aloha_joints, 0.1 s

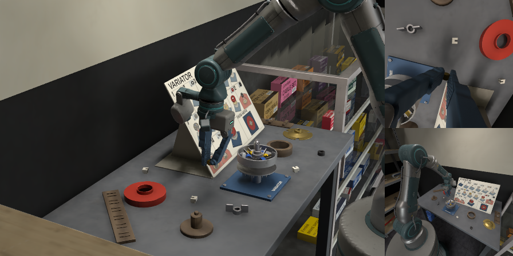R joints -19 21 111 0 44 93, 506 168 88, 6 2 -100, 96 28 6, 11. Torso joints 92. Base. Camera -420 1112 719, 67 -64 -38, -70 -72 -1
[-0.337, 0.372, 1.942, 0.006, 0.765, 1.620, 0.13, 0.092, 0.000, 0.000, 0.000]

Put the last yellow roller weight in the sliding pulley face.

[-0.311, 0.320, 1.972, -0.006, 0.828, 1.926, 0.09, 0.092, 0.000, 0.000, 0.000]
